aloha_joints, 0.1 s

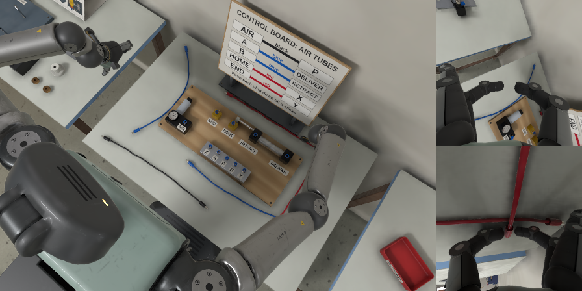R joints 61 22 -72 39 -60 -44 81, 693 -351 3, 21 -37 -90, 97 22 14, 16, tips 0 -17 128, 23 101 130, 0 16 131, -23 101 130. L joints 77 87 -81 130 -74 -36 -75, 476 467 242, 50 28 -82, 83 -44 36, 17, tips 0 18 129, 23 -95 135, 0 -16 131, -23 -95 135. Torso joints 877. Base. Camera 176 -206 1182, 23 19 -95, 60 -80 -1
[1.345, 1.521, -1.417, 2.263, -1.295, -0.632, -1.302, 0.13, 0.000, 0.018, 0.129, 0.023, -0.095, 0.135, 0.000, -0.016, 0.131, -0.023, -0.095, 0.135, 1.066, 0.387, -1.259, 0.679, -1.043, -0.769, 1.419, 0.13, 0.000, -0.017, 0.128, 0.023, 0.101, 0.130, 0.000, 0.016, 0.131, -0.023, 0.101, 0.130, 0.877, 0.000, 0.000, 0.000]

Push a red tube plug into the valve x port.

[1.345, 1.520, -1.417, 2.262, -1.297, -0.632, -1.301, 0.13, 0.000, 0.018, 0.128, 0.023, -0.099, 0.132, 0.000, -0.016, 0.131, -0.023, -0.099, 0.132, 1.063, 0.386, -1.262, 0.675, -1.034, -0.766, 1.415, 0.06, 0.000, -0.013, 0.129, 0.023, 0.103, 0.129, 0.000, 0.012, 0.131, -0.023, 0.103, 0.129, 0.876, 0.000, 0.000, 0.000]
